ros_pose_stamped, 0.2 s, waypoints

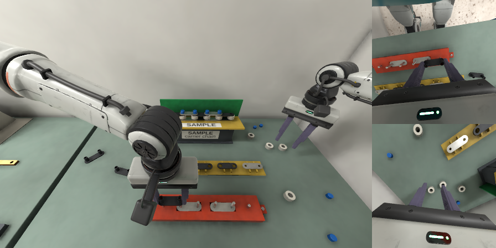R 540 -341 78, -1 0 -100, 57 82 0, 48. L 286 66 84, 0 0 -100, -10 99 0, 63. Base. Camera 153 9 485, 73 8 -68, 11 -99 0
right_pose: {position: {x: 0.5396, y: -0.3408, z: 0.0783}, orientation: {x: -0.300, y: -0.954, z: 0.000, w: 0.005}}
right_gripper: {position: 0.0475}
left_pose: {position: {x: 0.2858, y: 0.0656, z: 0.0835}, orientation: {x: -0.051, y: 0.999, z: 0.000, w: 0.001}}
left_gripper: {position: 0.0632}
base: {forward: 0.0000, left: 0.0000, turn_left: 0.000}

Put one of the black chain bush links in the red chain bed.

right_pose: {position: {x: 0.5665, y: -0.3661, z: 0.0583}, orientation: {x: -0.330, y: -0.944, z: 0.002, w: -0.001}}
left_pose: {position: {x: 0.2851, y: 0.0650, z: 0.0834}, orientation: {x: -0.051, y: 0.999, z: -0.001, w: 0.000}}
left_gripper: {position: 0.0505}
base: {forward: 0.0003, left: 0.0000, turn_left: 0.000}
